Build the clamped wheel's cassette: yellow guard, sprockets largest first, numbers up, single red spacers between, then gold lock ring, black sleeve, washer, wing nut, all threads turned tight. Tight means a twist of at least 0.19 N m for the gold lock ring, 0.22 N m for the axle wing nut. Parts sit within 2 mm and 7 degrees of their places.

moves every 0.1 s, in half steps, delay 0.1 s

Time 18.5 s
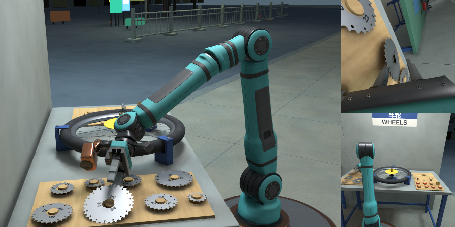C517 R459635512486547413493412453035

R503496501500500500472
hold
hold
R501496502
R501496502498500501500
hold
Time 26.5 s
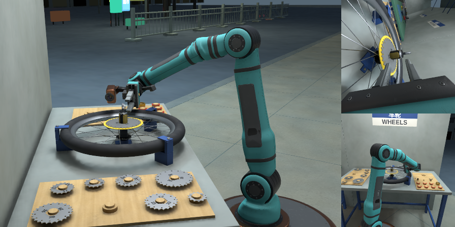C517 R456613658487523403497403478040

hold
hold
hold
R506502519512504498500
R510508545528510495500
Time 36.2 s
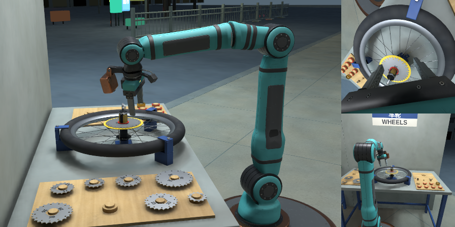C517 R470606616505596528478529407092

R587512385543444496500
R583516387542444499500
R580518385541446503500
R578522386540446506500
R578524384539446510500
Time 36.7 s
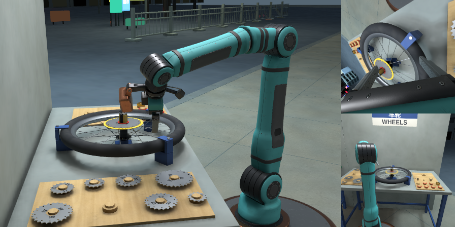C517 R487609593490583555513556418110

R578526384538444513500
R578526380537444515500
R577528376538444519500
R578528371537442522500
R579530369535442524500
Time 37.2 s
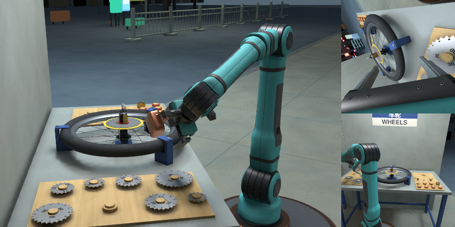C517 R502614569459563566533578446110

R578526371532444527500
R572526380528448527500
R557520405520458523500
R541514434512470517500
R522508465
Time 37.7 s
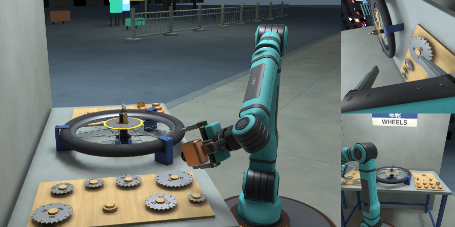C517 R515618545428540556532591475110

R510504484
hold
hold
R503498501500500500500
hold
R501504502
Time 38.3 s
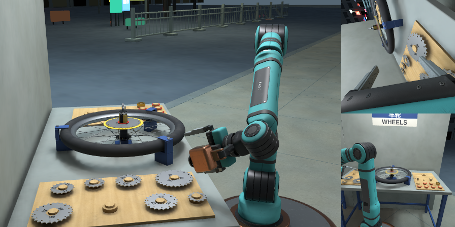C517 R517619542424537553530593478110

R497520505
R492540509
R487562513
R481572519
R473564521
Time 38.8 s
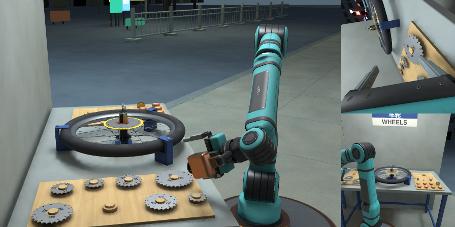C517 R516626543424537553530593478110

R468544525
R467522528
R469508527
R472502524
R478498518
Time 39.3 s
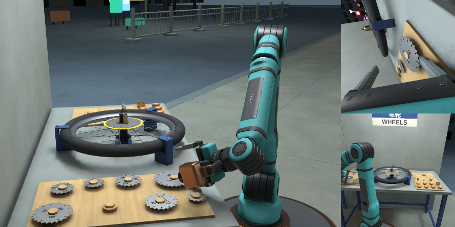C517 R510634547424537553530593478110

hold
hold
hold
R501498502500500500460
R501498502500500500460
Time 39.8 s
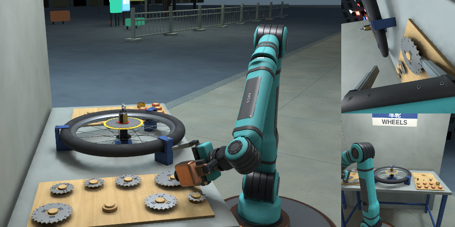C517 R508634549424537553530593478110

R501498502500500500460
R501496502500500500460
R501496502500500500460
R501496502500500500460
R501498504500500500471
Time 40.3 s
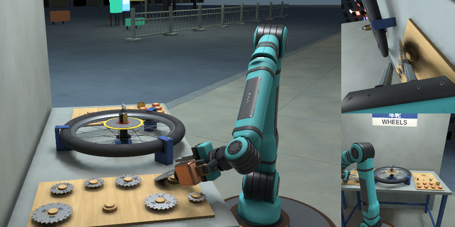C517 R507634549424537554531593478020

hold
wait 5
R501496504
hold
hold
hold
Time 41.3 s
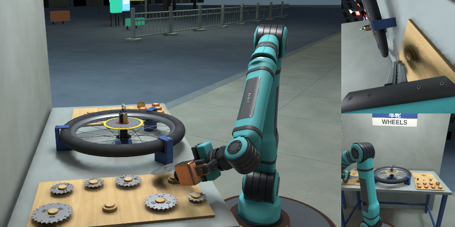C517 R507634549424538554531593478002

R497478509
R489458518501504502500
R475426540501510504500
R459404562504518507500
R446394585507524508500
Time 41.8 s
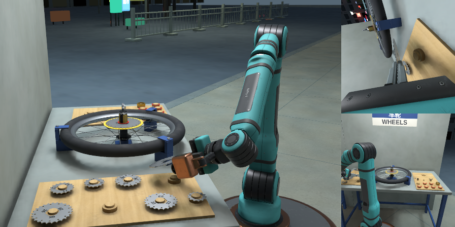C517 R505627552426537556530593478002

R436396599508530510500
R429412612509534510500
R422426620509536510500
R418440628511538509500
R415450633512538511500
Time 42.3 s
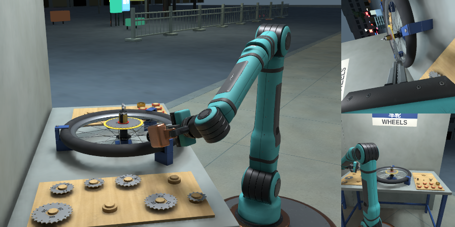C517 R491610573438530572520595477002

R413456634514540510500
R414460635513540508500
R411460634515540508500
R413460634515540506500
R413466634515540506500
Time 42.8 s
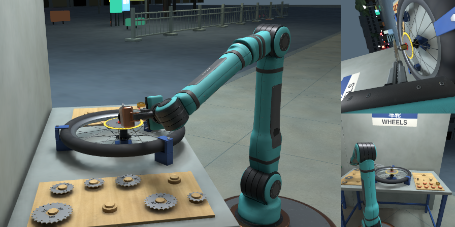C517 R474601599458521589509598481002

R416474630515540506500
R420490623514536504500
R427504610514532504500
R442514586511526503500
R459518562509518501500
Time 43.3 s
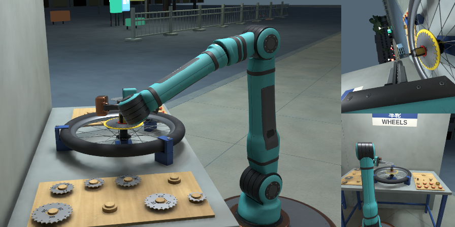C517 R458598623482512598502599489002

R478512537
R491506518
hold
hold
hold
hold
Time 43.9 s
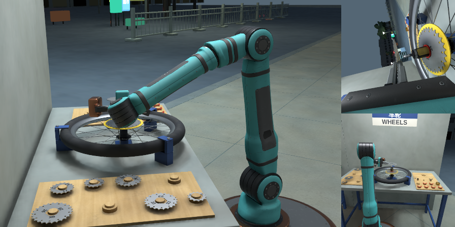C517 R454601629488509599501600491002

hold
R502498499
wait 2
R499500498500510500500
R497506497500518500500
R492522494501522502500
R492540494503522501500
R497550497
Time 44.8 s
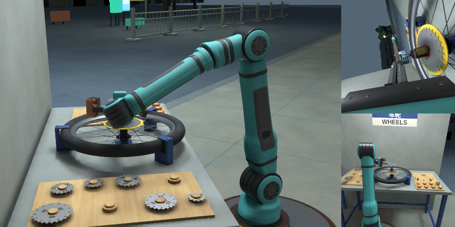C517 R453602628495509599501600491002

R499556498
R502552499500504500500
R503544501
R503538501
R503534501
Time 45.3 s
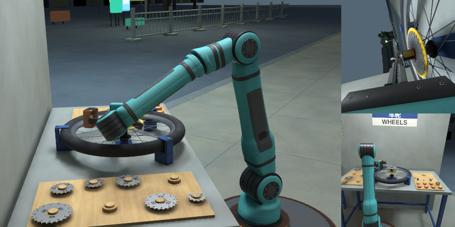C517 R452612627501508600500600492002

R500528500
R500520500
hold
hold
R502500499
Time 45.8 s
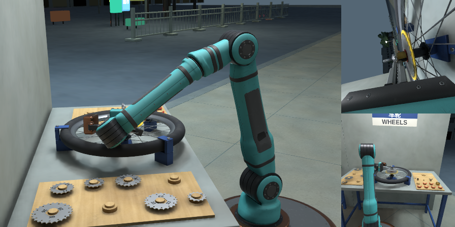C517 R452618628502508600500600492002

hold
hold
hold
R502498499500500500538
hold
hold
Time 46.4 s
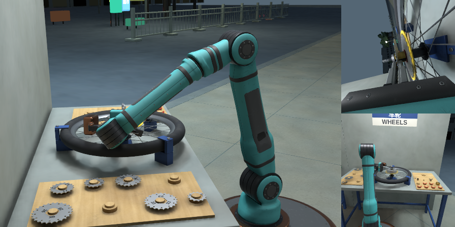C517 R453618628502509600500600491016

hold
hold
R501498496496500499500
R500496487492500501500
R500494475485498501500
R501488466481500500500
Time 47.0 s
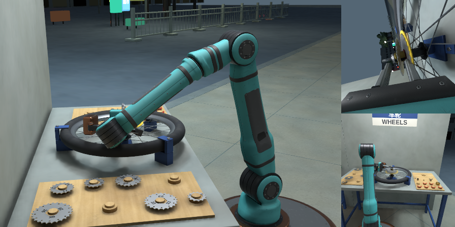C517 R452618626502511599500599489040

R501474466479500501500
R503462472481500500500
R502458480485500501500
R503464489
R501476496
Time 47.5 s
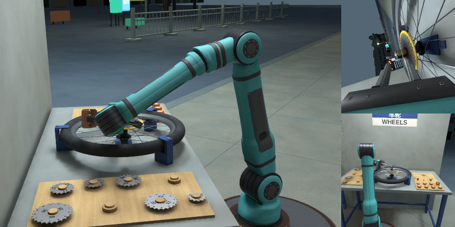C517 R452613620501523597500597477040

R501488497498500501500
R502494499
hold
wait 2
R502496508
R502494514
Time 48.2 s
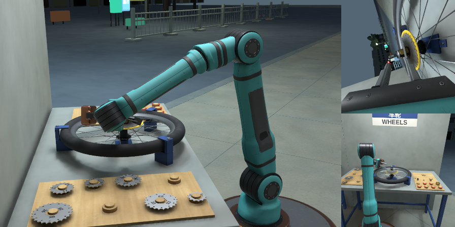C517 R452611620501524597500597476040

R502492527
R503492535
R503498535
R502504531
R502510520
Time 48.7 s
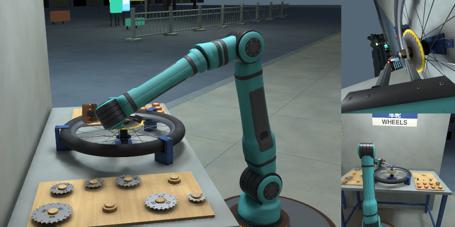C517 R453610624501524597500597476040

R502516512
R501518504
R501520502
R502518499
R503514501
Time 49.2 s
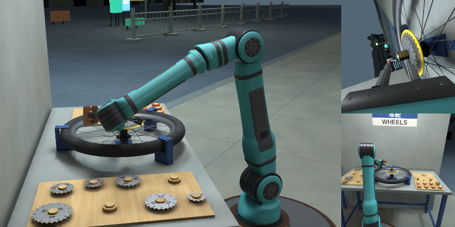C517 R453613627501524597500597476040

hold
hold
hold
hold
R503476503498500501500
R506452511496502499500
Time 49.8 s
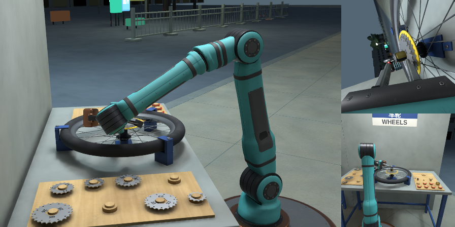C517 R453616627501524597500597476040

R514416529490504501500
R521392550482508502500
R531388574473512502500
R539402593467516502500
R545438612459518503500
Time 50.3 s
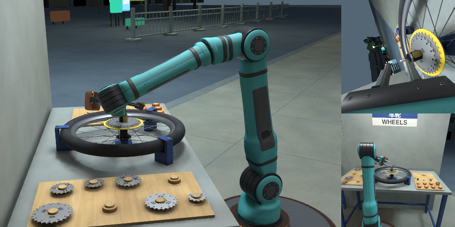C517 R455601633505532595498595468040

R551474624455520504518
R557510635450522508500
R559534641449524510500
R559548643446524514500
R560552645446524514500
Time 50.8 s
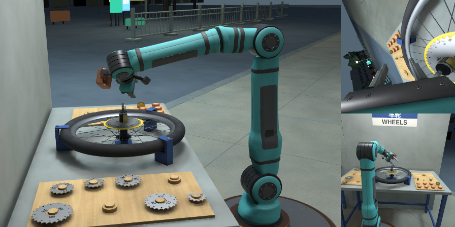C517 R465596657516560579489580442058

R557552641446524516500
R556550639449524517500
R553548636452524520500
R552546634452524520500
R550550633452522522500
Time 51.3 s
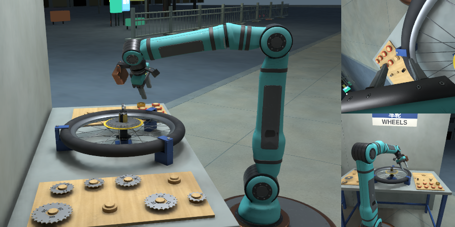C517 R476607686519585549470553420058

R549558631455522523500
R545574626457522524500
R542588617461520523500
R539604605465518522500
R534612592471516520500
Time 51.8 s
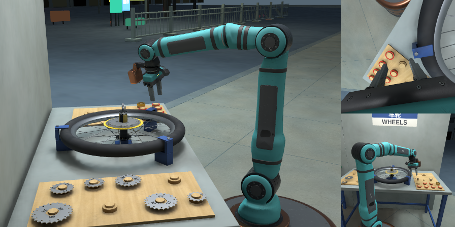C517 R485620711510598517452520415058

R528602573478514516500
R522578554485510511500
R515548533490506508500
hold
hold
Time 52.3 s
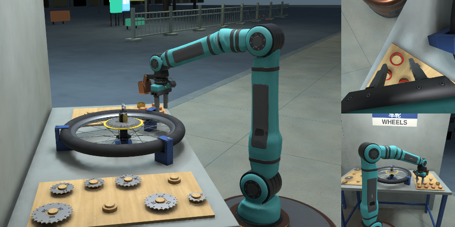C517 R490638726501600501443501418058

R502500499
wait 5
R503496497
hold
hold
hold
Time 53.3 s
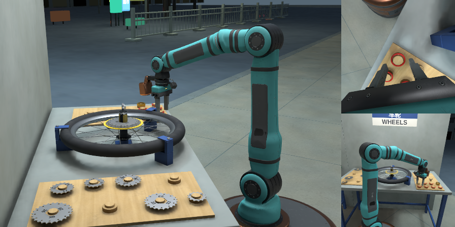C517 R490640726500600500443500418058

R502506499
R502514499
R502526499
R502532499
R502530499
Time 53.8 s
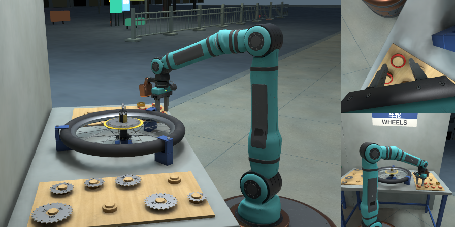C517 R490642726500600500443500418058

R502522499
R502512499
hold
hold
R502498499500500500476
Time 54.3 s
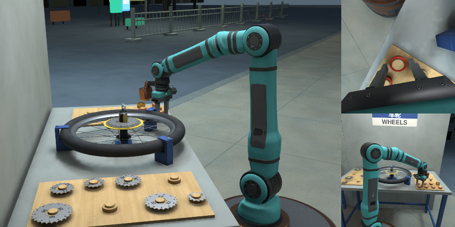C517 R490646726500600500443500418058

hold
hold
hold
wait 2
R500478494
R498456486
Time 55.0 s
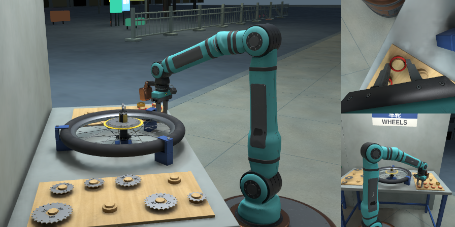C517 R490646726500600500443500418043

R489422466
R479398442
R469384418
R461386399
R454398385
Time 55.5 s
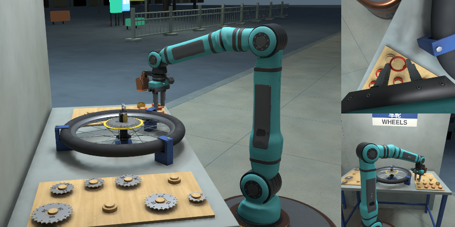C517 R486630717500600500443500418043

R448414374
R445430364
R443442357
R441448353
R441452351
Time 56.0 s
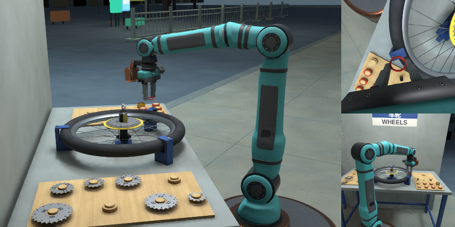C517 R475615692500600500443501418043

R440452349
R440454349
R438456348
R438460350
R439470354
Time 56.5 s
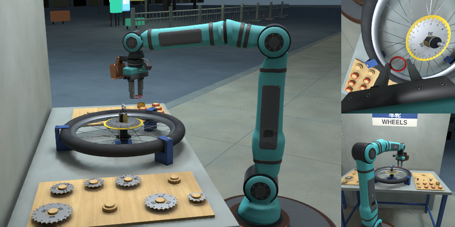C517 R463606663500600500443501418043

R445484364
R458496390
R470502421
R483502455
R493502477
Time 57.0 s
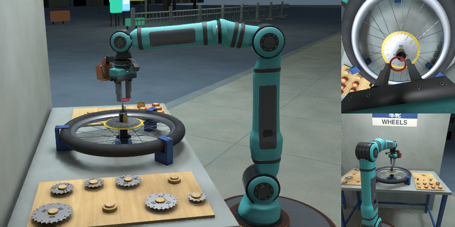C517 R453603640500600500443500418043

hold
hold
hold
hold
R502508499
R503522501
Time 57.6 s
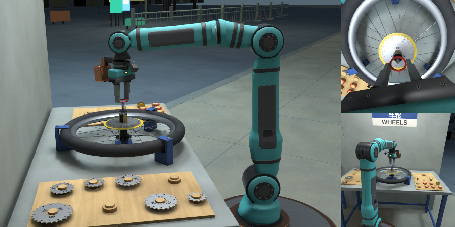C517 R453604638500600500443500418043

R503540501
R503552501
R502552499
R502548499
R502544499
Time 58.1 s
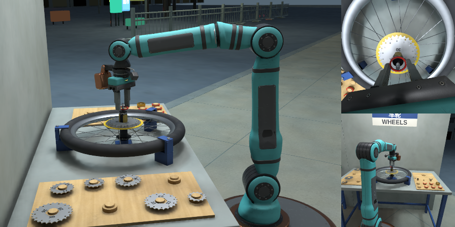C517 R453612638500600500443500418043

R504542499
R504542499
R504544499
R502536499
R502528499
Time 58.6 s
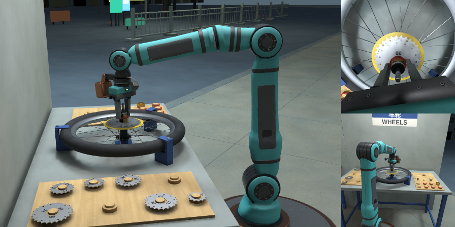C517 R453621638500600500443500418043

R502516499
hold
hold
hold
hold
R502498499500500500513
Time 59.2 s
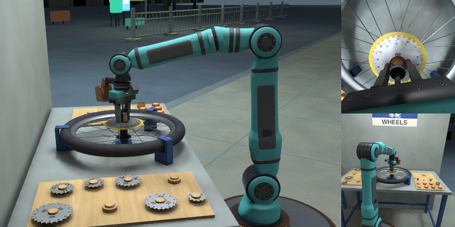C517 R453625638500600500443500418043

hold
hold
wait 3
R502474499
R502446499
R501406496
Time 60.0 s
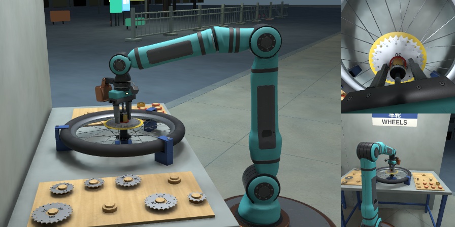C517 R453624638500600500443500418056

R500380487
R493372458500504500500
R487384427500506500500
R477416392500510500500
R471452366500512500500
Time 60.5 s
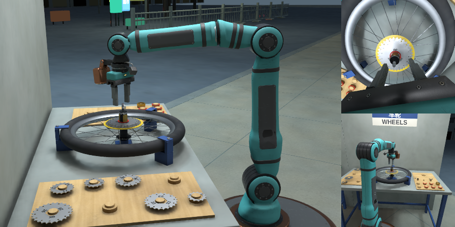C517 R452603633500600500441500419056

R467492349500514500500
R464522339500514500540
R464540333500516500540
R464548331500516500540
R464552331498516501532
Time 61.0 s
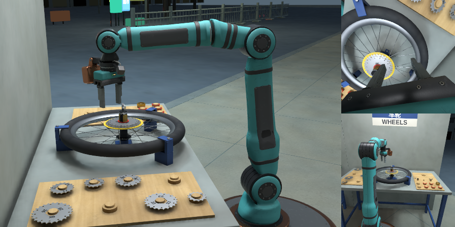C517 R445601605500600501434500425079

R464554331498514501500
R464554331498514501500
R464554331498514501500
R462556332498516501500
R462554332498516501500
